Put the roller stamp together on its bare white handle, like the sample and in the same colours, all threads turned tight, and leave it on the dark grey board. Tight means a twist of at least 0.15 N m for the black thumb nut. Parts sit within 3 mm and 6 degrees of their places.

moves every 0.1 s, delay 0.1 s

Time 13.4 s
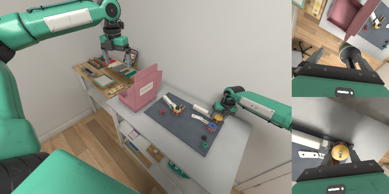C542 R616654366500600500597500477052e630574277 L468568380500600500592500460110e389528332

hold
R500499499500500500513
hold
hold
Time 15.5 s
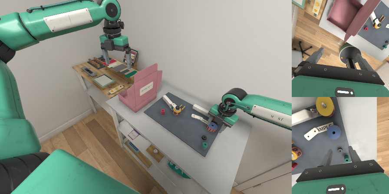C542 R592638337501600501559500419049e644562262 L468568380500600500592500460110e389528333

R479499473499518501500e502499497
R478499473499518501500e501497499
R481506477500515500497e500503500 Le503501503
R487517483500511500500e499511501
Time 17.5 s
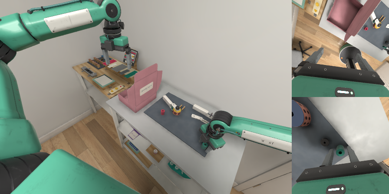C542 R579655322500600500528500404046e643570262 L468568380500600500592500460110e389528333

R501499498500500500477
hold
hold
hold
hold
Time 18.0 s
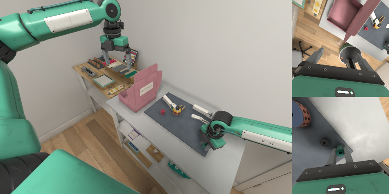C542 R580655322500600500528500404025e643570262 L468568380500600500592500460110e389528333

R500499499500500500497
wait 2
R500493499
R500485500
R501472501500501500500
R503462504500503500500
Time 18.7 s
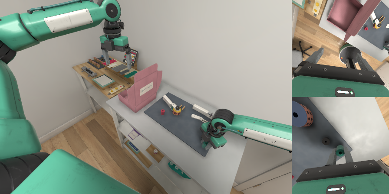C542 R580649323500600500527500404025e644567261 L468568380500600500592500460110e389528333

R508462512500508500500e501480500 Le502501502
R513470521500513500500e498485504
R516484527500516500500e495492508
R517495529500517500500
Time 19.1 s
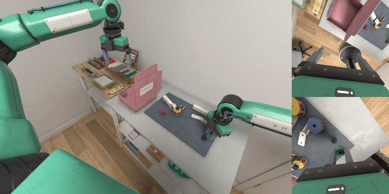C542 R584637330500600500513500401025e644561262 L468569380500600500592500460110e389529333

R518499529500517500500
R518499528501517500500
R517500528501517500500
R517500528500517500500
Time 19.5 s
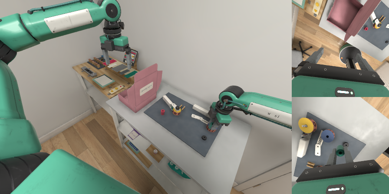C542 R591636342500600500487500401025e641561265 L468569380500600500592500460110e389529333

R517499528500517499500
R517499528501517499500
R517499528501517500500
R518499528501517500500
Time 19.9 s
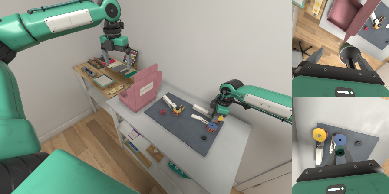C542 R599636355500600499462500407025e637563271 L468569380500600500592500460110e389529333

R518499528501517499500
R517500528500517499500
R516502527500517500500
R514505523501515500500
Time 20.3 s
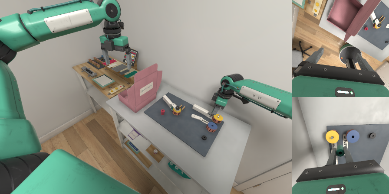C542 R606636368500600499440499420025e630565278 L468568380500600500592500460110e389529333

R509509514501509499500
R504511505
R501507500501501500500
R501502498
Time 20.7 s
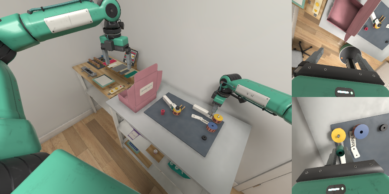C542 R609641374500600499431500428025e624568283 L468569380500600500592500460110e389528333

hold
hold
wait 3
R500503499
R499507499
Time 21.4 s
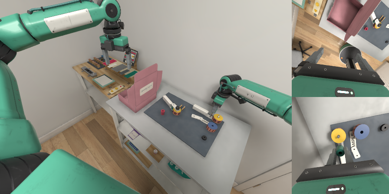C542 R609641374500600500430500428025e625569283 L468568380500600500592500460110e389529333

R499511499
R500513499
R500518498
R500520498
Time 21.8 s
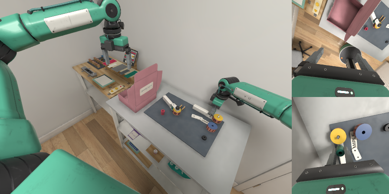C542 R609647374500600500430500428025e623572283 L468569380500600500592500460110e389529333

R500516499
R500511499
R500506498
hold
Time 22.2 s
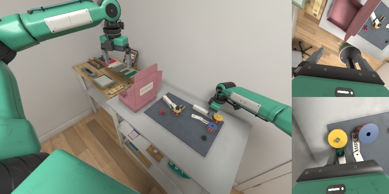C542 R609653374500600500430500428025e622575284 L468569380500600500592500460110e389528333

hold
hold
R501499499500500500513
hold
hold
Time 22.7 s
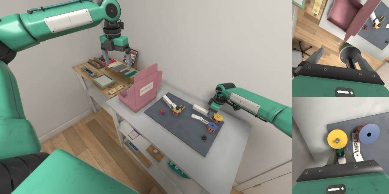C542 R609654374500600500430500428032e622575284 L468569380500600500592500460110e389529333

hold
R500495498
R500489498
R497479499500499500500
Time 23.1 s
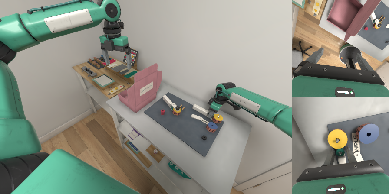C542 R609652374500600500430500428038e623574284 L468569380500600500592500460110e389529333

R492468499500497500500
R481466498500493500504e499481503
R468475496500488500500e495485506
R459489496500484500500
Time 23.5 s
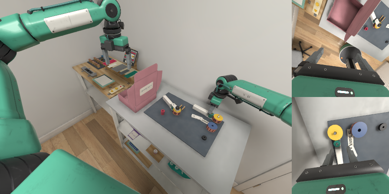C542 R601639373500600500438500421042e623566284 L468568380500600500592500460110e389528333

R457503496500483500500
R467517496500488500500
R484532497500494501500
R496534498500498501503
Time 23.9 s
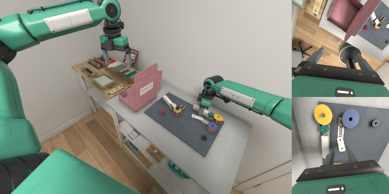C542 R587647372500600500454500411042e619570287 L468568380500600500592500460110e389528333

R500525498
R500512498
R500504498
hold
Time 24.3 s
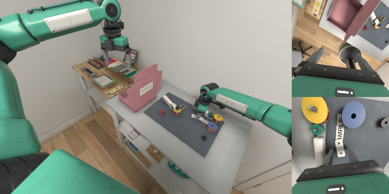C542 R587654372500600500454500411045e618574287 L468568380500600500592500460110e389528333

hold
hold
hold
R500499499
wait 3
R501502499
R501505499
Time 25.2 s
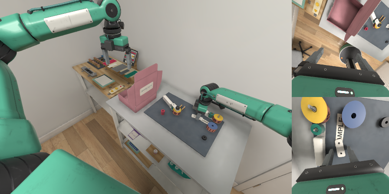C542 R587654372500600500454500411045e618574288 L468568380500600500592500460110e389528333

R501506499
R501505499
R501503499
hold
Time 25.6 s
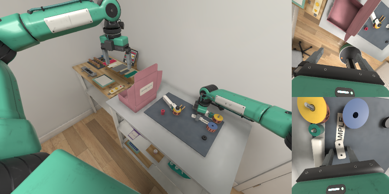C542 R587657372500600500454500411045e617576288 L468568380500600500592500460110e389528333

hold
R500499498500500500474
hold
hold
hold
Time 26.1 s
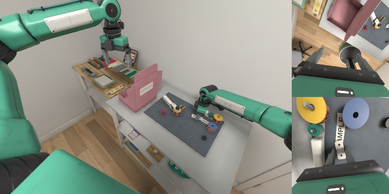C542 R587657372500600500454500411025e617576288 L468568380500600500592500460110e389528333

hold
hold
R500492499
R500482499
R501469499
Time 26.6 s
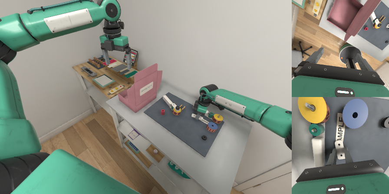C542 R587654372500600500454500411024e618574287 L468568380500600500592500460110e389528333

R501461499
R500466499
R500477498500504500500
R501489498500523500500
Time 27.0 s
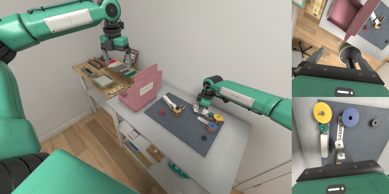C542 R587641373500600500453500412024e620568287 L468568380500600500592500460110e389528333

R501496499500544500500
R500499499500553500500
R500499499500555500500e496498503
R500499499500556500500
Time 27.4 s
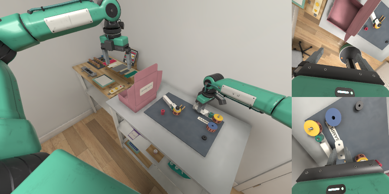C542 R587640372500600500406500467024e620566287 L468568380500600500592500460110e389528333

R501499499501555500500
R501499498501555500500
R501499498500555500500
R500499499500556500500
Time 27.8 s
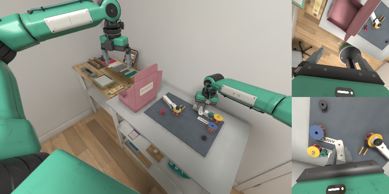C542 R587640372500600500407500538024e620566287 L468568380500600500592500460110e389528333

R500499499500556500500
R500499499500555500500e496496503
R501499498500555500500
R501498498500556500500
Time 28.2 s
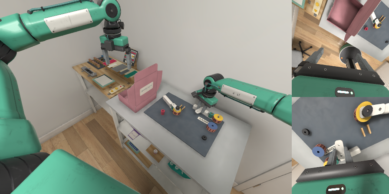C542 R587640372500600500476500597024e620564287 L468568380500600500592500460110e389528333

R500499498500556500500
R500499499500555500500
R501499499500552500500
R507499498500533500500
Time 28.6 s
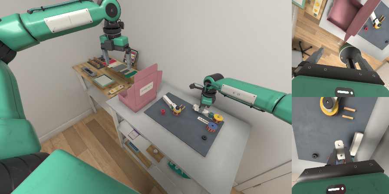C542 R587639372500600500546500589024e619564287 L468568380500600500592500460110e389528333

R516499497500513500500
R530498496500505500500
R541498495500504500500
R546498494500504500500
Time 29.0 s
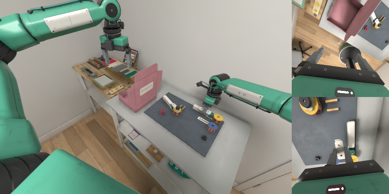C542 R599639371500600500566500575024e624563284 L468568380500600500592500460110e389528333

R544499494500505500500
R531502495
R517506497501502499500
R506505498
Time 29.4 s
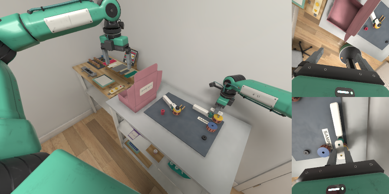C542 R612640370500600500570500572024e628565280 L468568380500600500592500460110e389528333

R501501499500500500500
hold
hold
R500499498
hold
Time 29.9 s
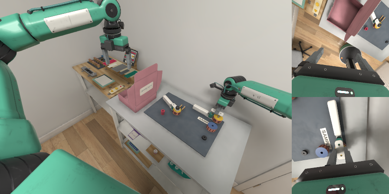C542 R613641370500600500570500572024e628565280 L468568380500600500592500460110e389528333

hold
hold
R500503499
R500507498
R500508498
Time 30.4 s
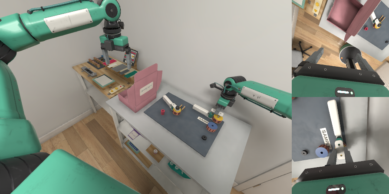C542 R613642370500600500570500572024e628565280 L468568380500600500592500460110e389528333

R501506499
hold
R500500498
hold
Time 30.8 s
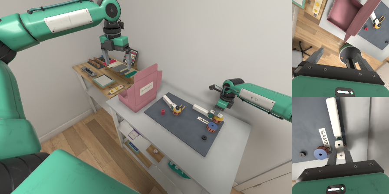C542 R613645370500600500570500572024e628567280 L468568380500600500592500460110e389528333

hold
R500502499
R500506499
R500508499
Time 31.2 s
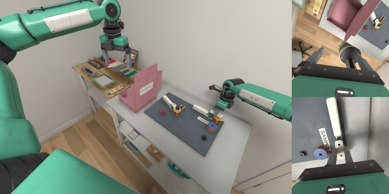C542 R613645370500600500570500572024e627568281 L468568380500600500592500460110e389528333

R501507498
hold
R500500498
R500499499
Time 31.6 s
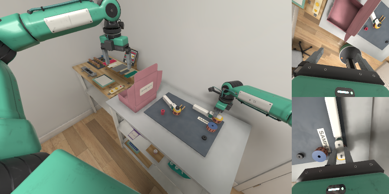C542 R613648370500600500570500572024e627569281 L468568380500600500592500460110e389528333

hold
R500499499500501500513
hold
hold
hold
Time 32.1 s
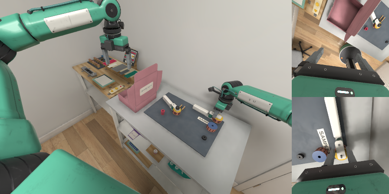C542 R613648370500600500570500571037e627569281 L468568380500600500592500460110e389528333

R500498498 L502499498500500500496
R500493498 L508499499501501500500e507495503
R500486498500499500500 L517500500502503499491e512493506
R496478493500495500500 L532502502504505498500e522492512
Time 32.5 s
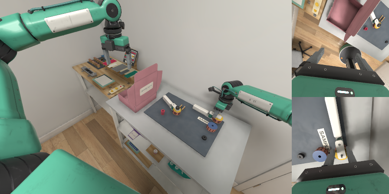C542 R613646370500600500570500571037e628567280 L470568380500600500591500459098e391527334

R490474486500490500503 L546504504505506498489e530492516
R486482481500486500500 L554505504506507497500e537492518
R484493478500484501500 L556504504506508496489e538493517
R483499476500483501500 L555504504506508496500
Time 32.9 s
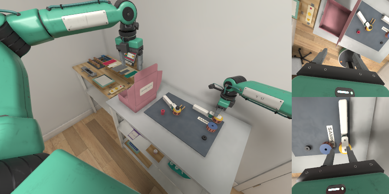C542 R608638364500600500557500582040e633562276 L490571382505600507587500450077e405523340

R482499476500483500500 L555504504507507496489
R482499476500483500500 L556505505506507496500
R481499477500483500503 L556504505506508496490e543499513
R482499477500483500500 L556504505506508495500e543500511
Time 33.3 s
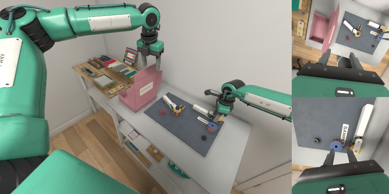C542 R600638354500600500535500594040e637561271 L514573385511598515581500441055e422522346

R481499477499483500500 L555504504506508495489e543501509
R482499476499483501500 L555504504506508495500e544504508
R481499477500483501500 L556504505506508495489e544506507
R482501477500483500500 L556504505505508495500e544508505
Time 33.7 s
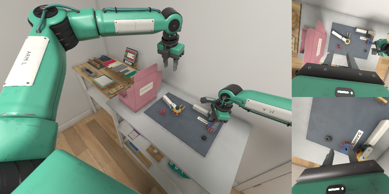C542 R592638344500600500509500600043e640560267 L538576387519596521573500432034e441523350

R482506478500483500503 L556504505505508494489e544509503
R486520482500487500500 L556504505506508494500
R491532489500492500500 L554505504505508494494
R495530494 L547510504504507495500
